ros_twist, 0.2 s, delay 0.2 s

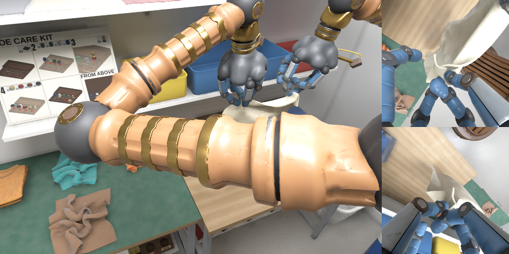R 547 -47 508, 9 17 -98, 0 99 17, 1, tips 0 -5 175, -21 0 142, 0 15 178, -72 0 179. L 548 146 509, 9 -17 -98, -17 -97 15, 0, tips 0 11 181, 72 0 179, 6 -9 176, 21 0 143. Base. Camera 20 506 920, 72 -27 -64, -35 -94 1

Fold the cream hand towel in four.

right_twist: {linear: {x: 0.003, y: 0.000, z: -0.001}, angular: {x: 0.00, y: 0.00, z: 0.00}}
right_gripper: {position: 0.000}
right_thumb: {thumb_x: 0.000, thumb_y: 0.000, thumb_z: 0.000}
right_index: {index_x: 0.000, index_y: 0.000, index_z: 0.000}
right_middle: {middle_x: 0.000, middle_y: 0.000, middle_z: 0.000}
right_ring: {ring_x: 0.000, ring_y: 0.000, ring_z: 0.000}
left_twist: {linear: {x: 0.003, y: 0.000, z: -0.001}, angular: {x: 0.00, y: 0.00, z: 0.00}}
left_gripper: {position: 0.000}
left_thumb: {thumb_x: 0.000, thumb_y: 0.000, thumb_z: 0.000}
left_index: {index_x: 0.000, index_y: 0.000, index_z: 0.000}
left_middle: {middle_x: 0.000, middle_y: 0.000, middle_z: 0.000}
left_ring: {ring_x: 0.000, ring_y: 0.000, ring_z: 0.000}
cmd_vel: {linear: {x: 0.002, y: 0.000}, angular: {z: 0.00}}
